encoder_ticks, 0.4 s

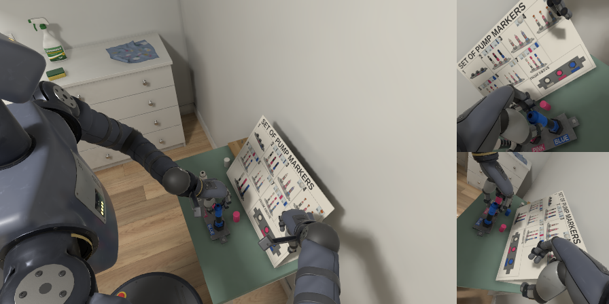R joints 76 52 -93 99 97 -44 -31, 519 -157 203, 0 0 -100, 34 94 0, 45, tips 15 16 124, 23 77 125, 6 77 125, -10 40 66, -22 40 60. L joints 25 26 -66 123 -2 -97 71, 400 54 127, 0 0 -100, -100 -6 0, 18, tips 15 -30 124, 24 -63 125, 6 -62 126, -10 -40 64, -21 -39 58. Torso joints 822. Camera 243 -423 929, 26 63 -73, 91 -41 -3
2907,2640,995,3175,3154,1546,1694,45,15,16,124,23,77,125,6,77,125,-10,40,66,-22,40,60,2334,2340,1296,3444,2030,949,2857,18,15,-30,124,24,-63,125,6,-62,126,-10,-40,64,-21,-39,58,822

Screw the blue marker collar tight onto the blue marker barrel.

2907,2639,995,3174,3153,1546,1694,45,15,16,124,24,76,125,6,77,125,-10,40,65,-21,39,59,2369,2409,1276,3462,2114,1076,2757,2,17,-52,117,23,-51,122,6,-50,121,-10,-40,60,-21,-39,54,823
